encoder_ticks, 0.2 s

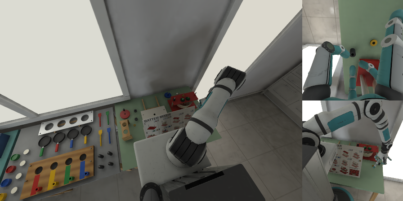R joints 55 67 83 0 31 -93, 391 -477 851, 0 0 -100, 79 62 0, 34, tips 0 -25 133, 111 -36 131, 14 20 133, -15 20 133, -112 -36 130. Torso joints 860. Base. Camera 11 163 1795, 54 -16 -83, -28 -96 0
2676,2806,2988,2047,2399,988,34,0,-25,133,111,-36,131,14,20,133,-15,20,133,-112,-36,130,860,0,0,2048

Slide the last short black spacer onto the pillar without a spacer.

2676,2822,2980,2045,2389,989,33,0,-25,133,114,-37,128,14,20,133,-15,20,133,-113,-36,130,860,0,0,2048
